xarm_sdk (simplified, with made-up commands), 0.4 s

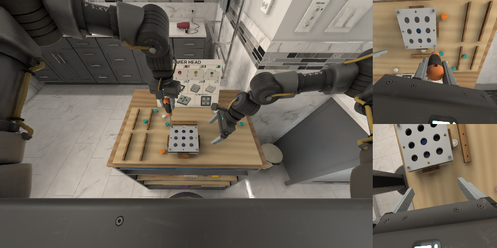R 449 -129 130, 1 42 -91, 100 -1 0, 110. L 507 81 250, 0 0 -100, 27 96 0, 33. Base. Head 0 54. Camera 123 0 647, 58 0 -81, 0 -100 0
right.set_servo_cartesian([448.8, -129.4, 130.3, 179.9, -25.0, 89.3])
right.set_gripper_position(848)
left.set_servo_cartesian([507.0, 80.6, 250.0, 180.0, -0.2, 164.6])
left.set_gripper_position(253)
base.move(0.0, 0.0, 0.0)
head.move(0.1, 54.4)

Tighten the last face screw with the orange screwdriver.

right.set_servo_cartesian([448.8, -129.1, 130.4, 179.9, -25.0, 89.3])
left.set_servo_cartesian([507.3, 80.3, 240.8, 180.0, -0.2, 161.8])
left.set_gripper_position(0)
